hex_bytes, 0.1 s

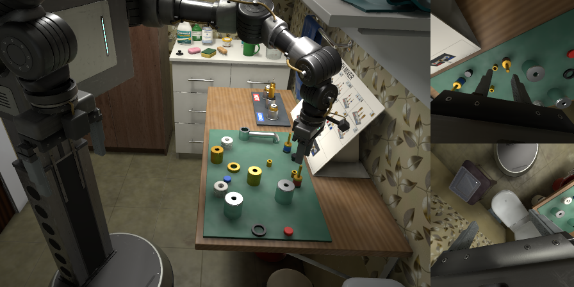R -229 351 415, 0 100 0, 44 0 90, 110. L 284 565 749, 0 100 0, -62 0 -78, 41. Base. Camera 1561, 2 58 82, 100 -4 0

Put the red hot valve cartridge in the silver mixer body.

80080080080080080000080D8168068057F9812A13800800800
